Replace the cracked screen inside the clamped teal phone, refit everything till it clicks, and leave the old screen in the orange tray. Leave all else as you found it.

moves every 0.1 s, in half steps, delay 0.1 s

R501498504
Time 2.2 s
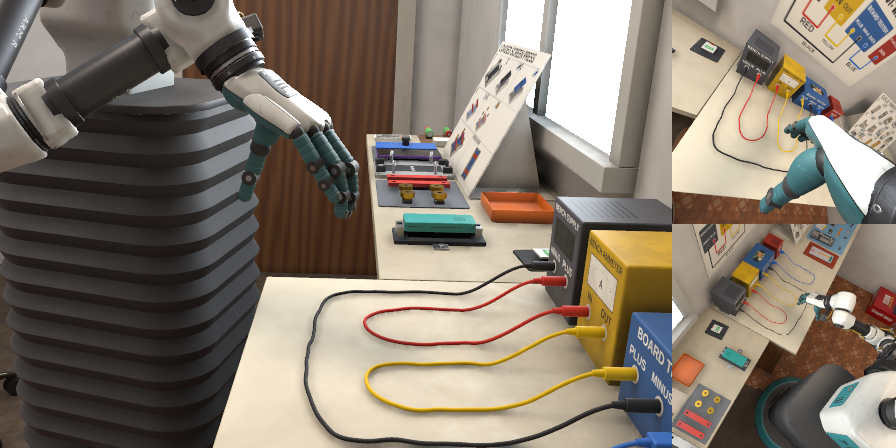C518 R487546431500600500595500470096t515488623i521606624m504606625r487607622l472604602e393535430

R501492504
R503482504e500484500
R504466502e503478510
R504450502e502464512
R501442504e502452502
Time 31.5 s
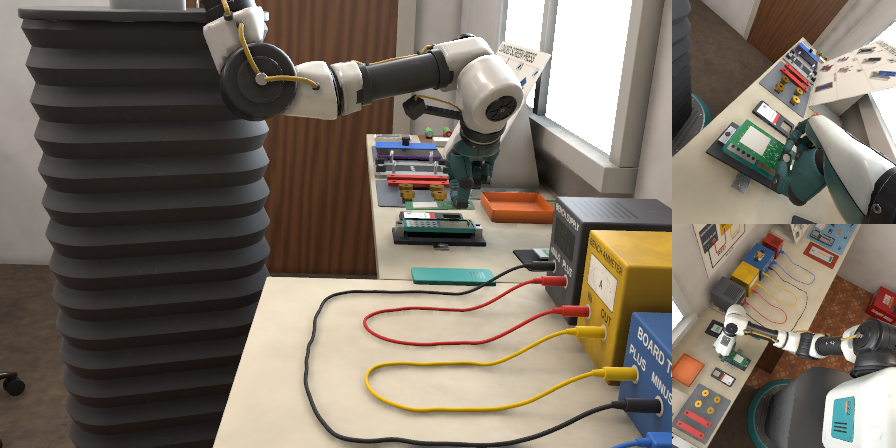C518 R547573515500600500502500600007t518531606i518562608m507545563r490542556l478542551e471522484

R499496445500498500500
R498498419498496500500
R499502411498496500500
R500510423
R499522447500498500500
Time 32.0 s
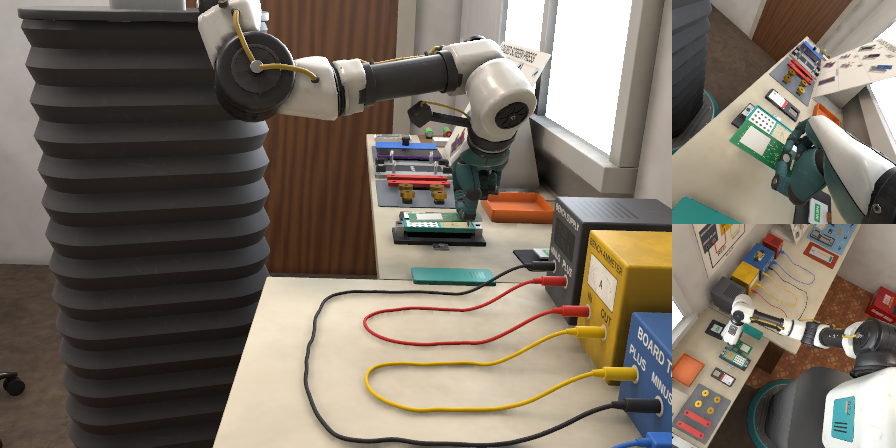C518 R547574498500600499500501600007t518531606i518562608m507545563r490542556l478542551e471519472

R498538471
R500546488
R500544498
R500532500
R498522502
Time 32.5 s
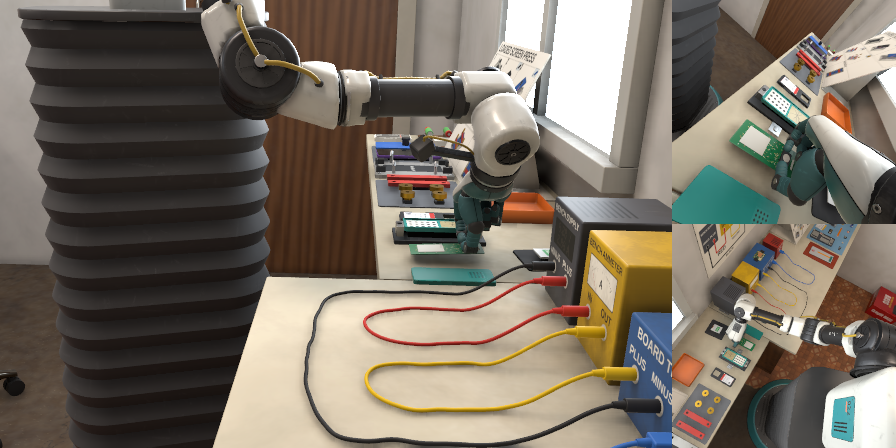C518 R547584492499600499500501600007t518531606i518562608m507545563r490542556l478542551e473518469

R498516502
R498508502
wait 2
Rt500505498i501494497
Rt500502499i500498499
Rt500499500i500501500
Rt500496501i500503500
Rt500495501i500505500
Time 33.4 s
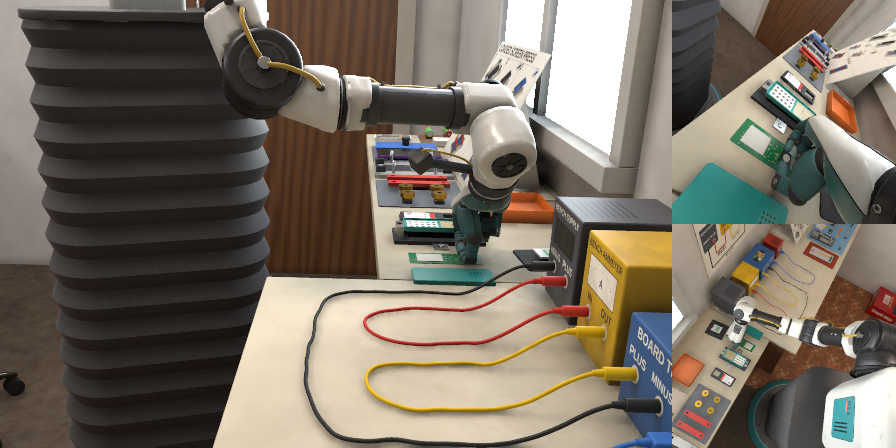C518 R546587492500600499500501600007t518531606i518563608m507545563r490542556l478542551e474518471

Rt500496500
Ri499502500m500499504r500499502l501498502
Rm500499505
R500492500t499500500l501498502
R500470502r500500502l500500502
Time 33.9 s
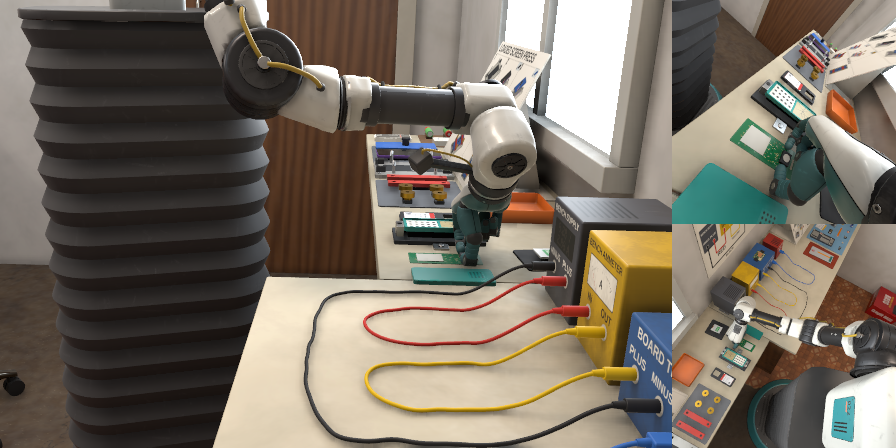C518 R546587492500600499500501600014t518526606i517567608m507544566r490541558l479540553e474518471

R500448504m500500503r500498503l500500502
R498440514499500494500m500500504r500498503
R500450528500500488500m500500505r500498503l500500502
R507468555501502478500r500500502
R512484580502502468500m500500503r500500502l500500502
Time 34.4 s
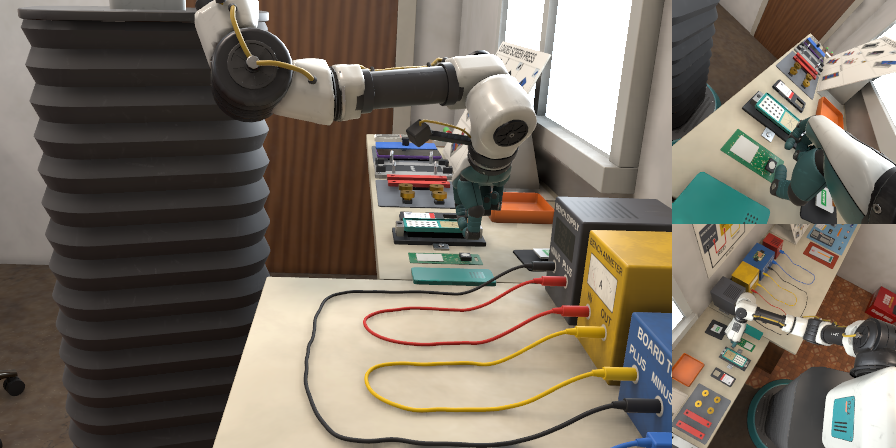C518 R547577495504600498500502600014t517526606i517567608m507544571r490539562l478540555e470518468

R511494586502502464500r500500502
R511498574502502468500r500500502l500500502
R507500553501502478500
R506498535500502484500r500501501l501500502
R502496516r500501501
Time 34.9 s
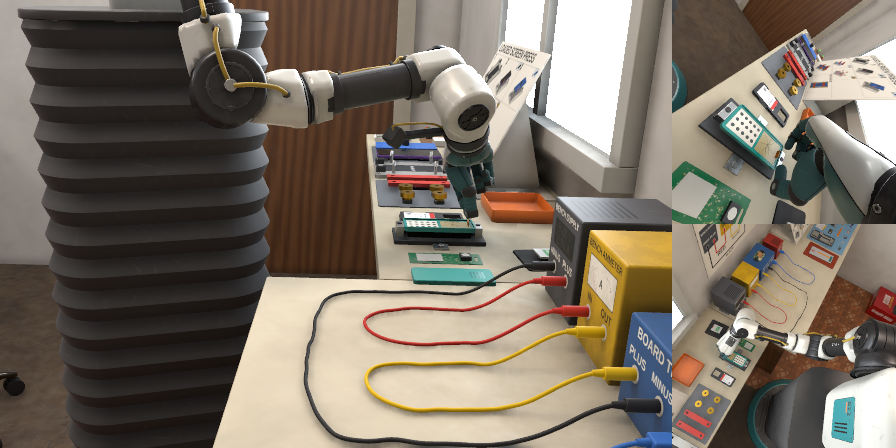C518 R551575513529596499502500600014t517526606i517567608m507543574r490539565l478540558e461524481

Rr500501501
Rl500499501
hold
hold
R500514502t500502500i500499500
R500528504t500504499i500496499m500500498r500500499l500501498
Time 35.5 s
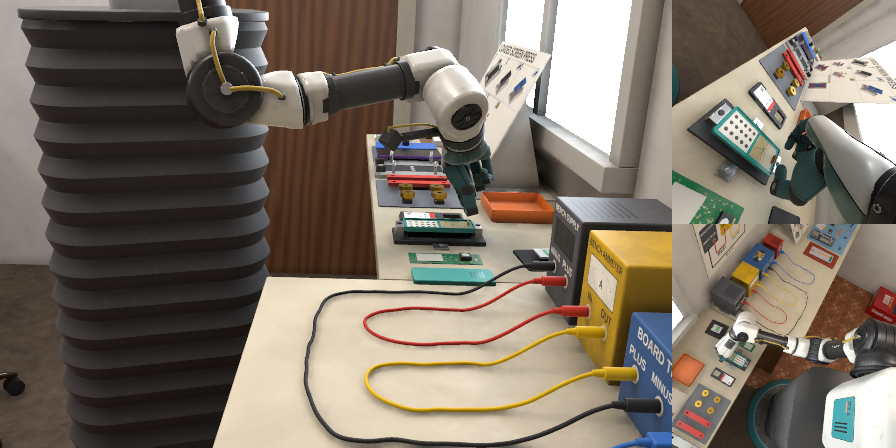C518 R552575515533594499502500600014t517526606i517567608m507543574r490540566l479539560e460525483

R500530504t500502500i500499500m499500500r499500500l500500499
R498520502t500504499i500496499m500500499r500500499l500500499
R498508502502500500500t500499500i500499500m500500501r500500501l501500501
Rt500502499i500497499m500500499r500500499l501500499
Rt501505498i501494498m500500497r500500497l501500497
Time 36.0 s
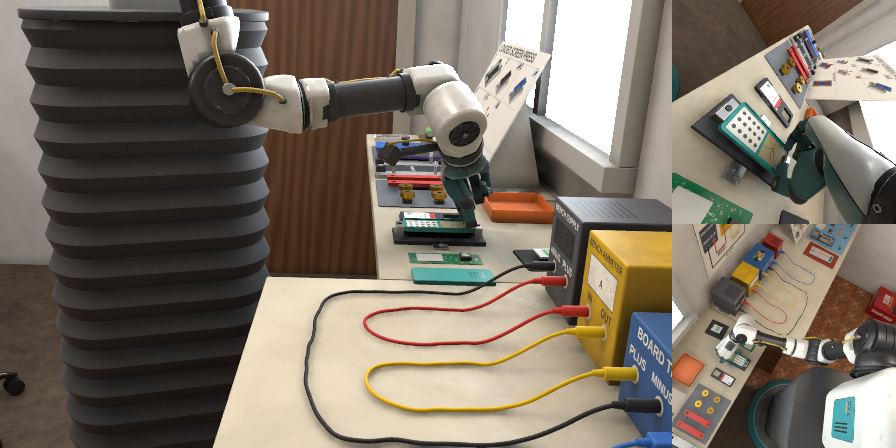C518 R552581515533594500502500600009t517530606i518564607m506543573r490540565l478539559e460525484

Rr500500497l501500497
Rt500498501i499503502m500500502r500500502l500500502
Rt500496502m500500502r500500502l500500502
Rm500500502r500500502
Rt500498501m500500501r500500501l500500501
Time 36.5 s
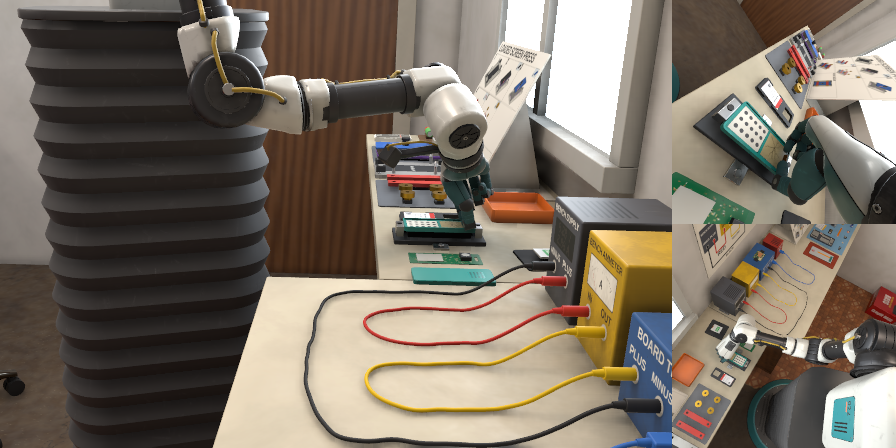C518 R552581515532595500502499600007t518531606i518562607m506543573r490540565l479539559e460525484

R500500504
Ri500503501
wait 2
R500500502t500505500i500497501
R500500502498500502500
Ri500496501
Rt500501500i500496501
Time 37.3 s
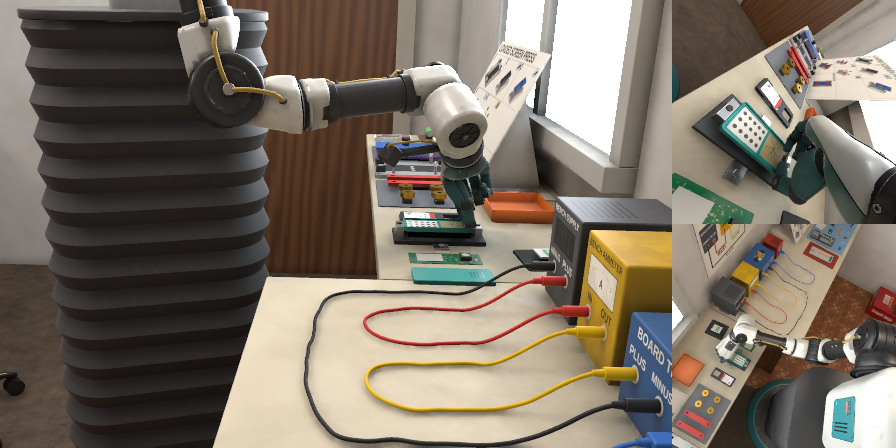C518 R552581515532595499502500600005t517532607i518561607m506543574r490540566l479539560e461525484

Rt500498499i500495500
Ri500495500
Rt500498500i501495500
Rt500502500i500499500
Rt500505498i500498498m500500498r500500498l500500498
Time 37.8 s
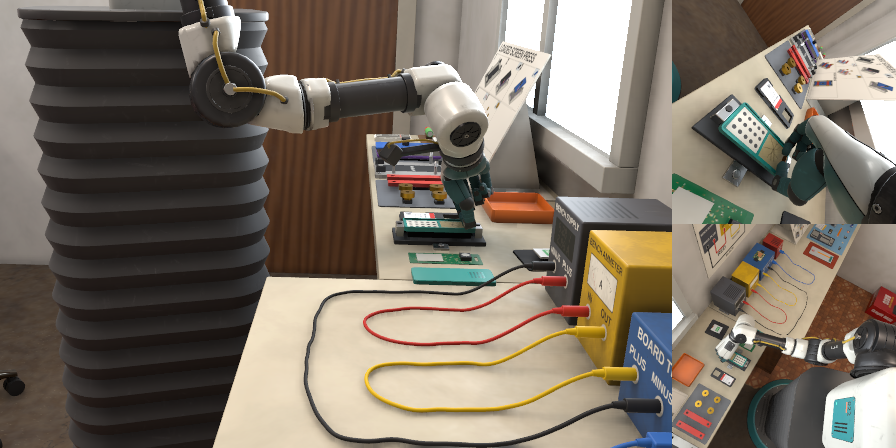C518 R552581515532595499502500600004t517530606i519556608m506543574r490540566l479539560e461525484

Rm500500497r500500497l501500497
Rm500500497
Rm500500497r500500497l501501497
Rt500502498m500500497r500500497
R500498502
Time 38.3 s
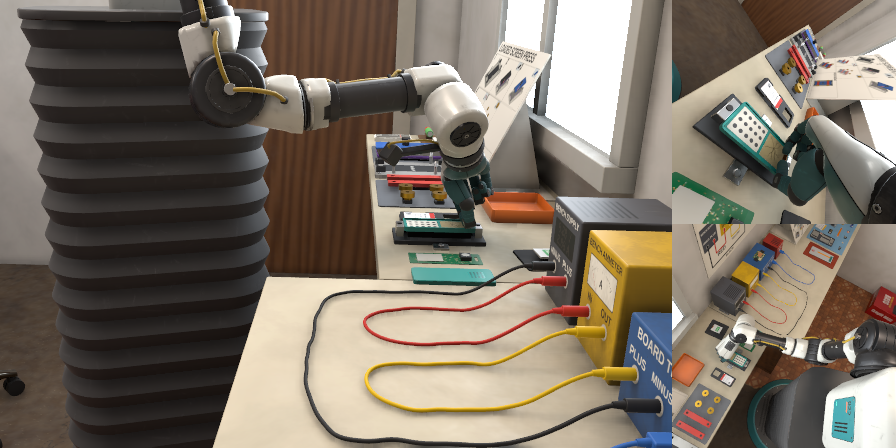C518 R552581515532595499502500600002t518533606i518558608m507543570r490540563l479539556e461525484

R500492502m500500497r500500497l500500498
R502486502
R502474502t500501499i500497499m500501498r500501498l500501498
R500466502t500500499l500501500
R498464502m500500501r499502500
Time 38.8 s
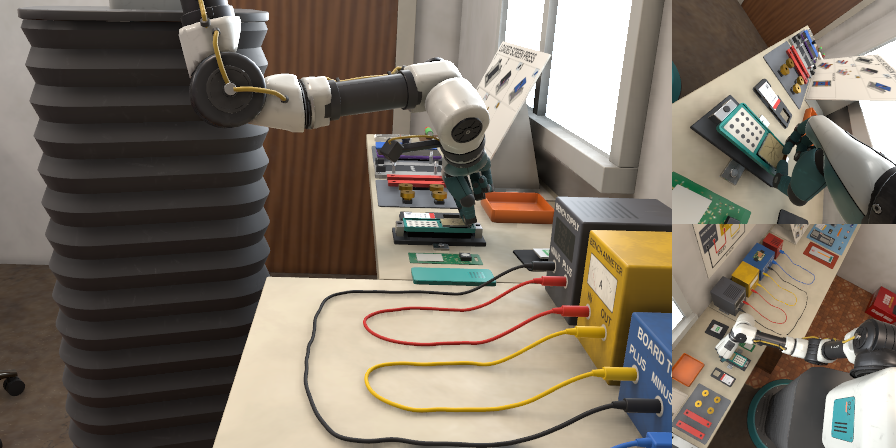C518 R552579515532595499502500600003t518533606i518558608m507544566r490540559l479540553e461525484

R500466502r499501501l500500501
R500478500
hold
hold
hold
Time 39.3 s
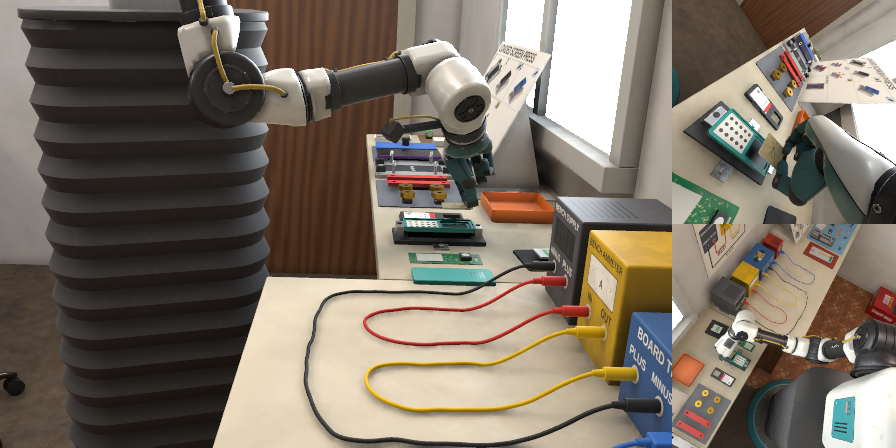C518 R552573515532595499502500600003t518532606i518558608m507543567r490541560l478541554e461525483

hold
R517496526
R536496551500500498500
R553496573
R558498582
R562496586500500498500
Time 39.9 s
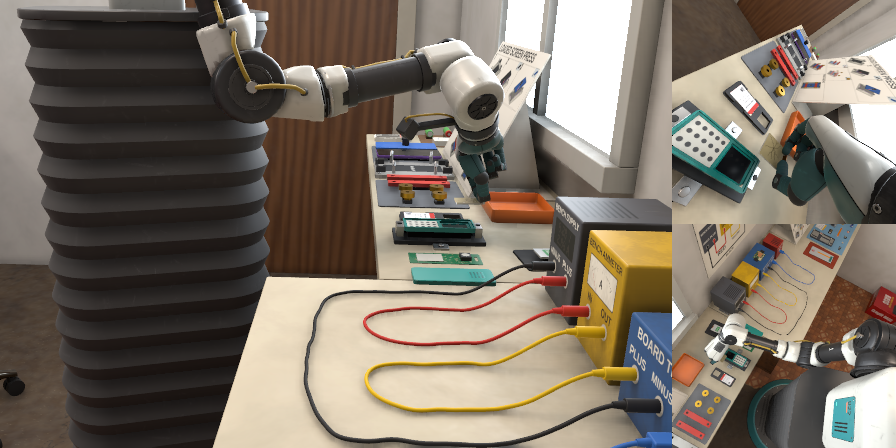C518 R560573525532595499502500600003t518532606i518557608m507543567r490541560l478541554e467524492

R560496584
R558496582500500496500t500502499i501496498
R559496580
R550502569t500503499i501495498m500501499r500500499
R539508555498502498500m500501498r500501498l500500499
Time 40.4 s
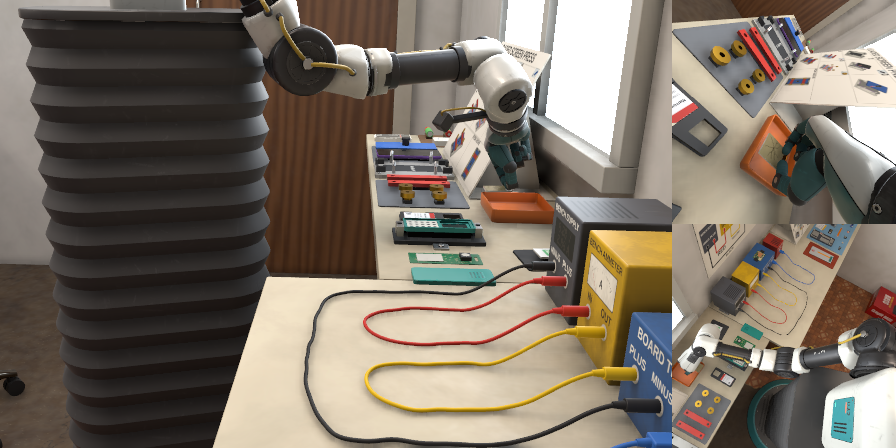C518 R576573546534594500502500600003t518533606i519558608m507543567r490541560l478541554e484516510

R520516533i501495497
R506518513l500500499
R498512502m500500499
Rt499502498i500497498
R498498502t499501499m500500501r500500501l501500501
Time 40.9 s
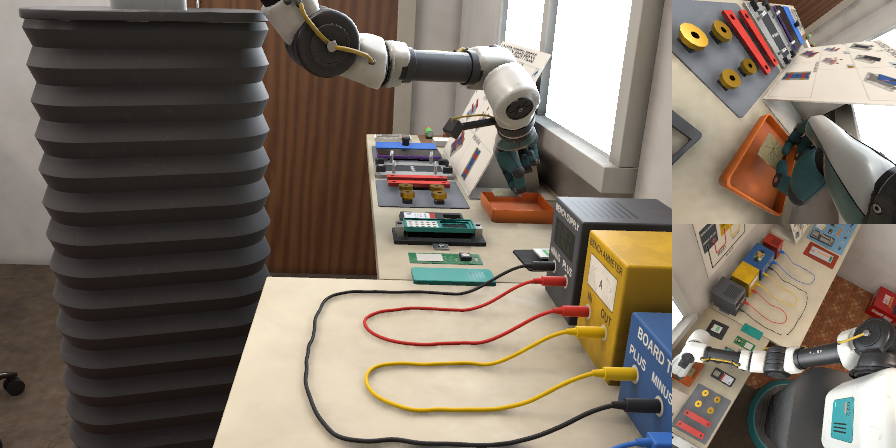C518 R581577552534594499503501600003t518533607i519557608m507544565r490542558l478541553e491510516

Rm500500502r500499502
Rt500501499i501496498
R498508502m500500502
R500528502502498498500
R500540502
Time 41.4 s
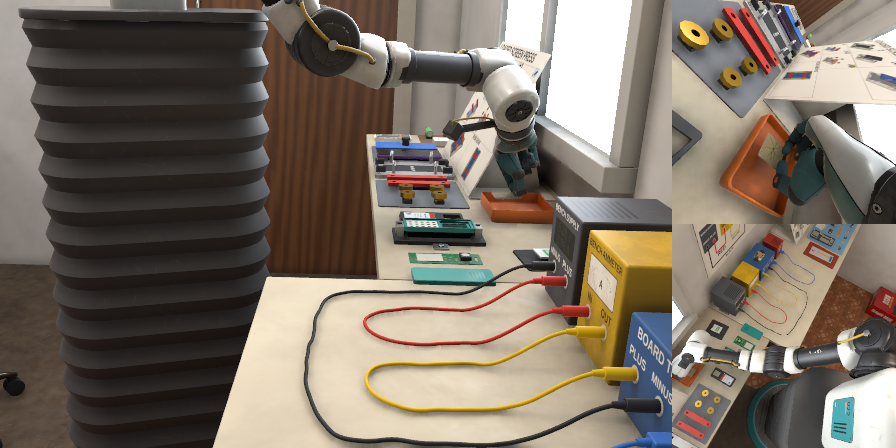C518 R581579552534594499503500600003t518533607i519557608m507544567r490541560l479541554e492509516

R500532502
R498518502
R498504500500500500500
hold
hold
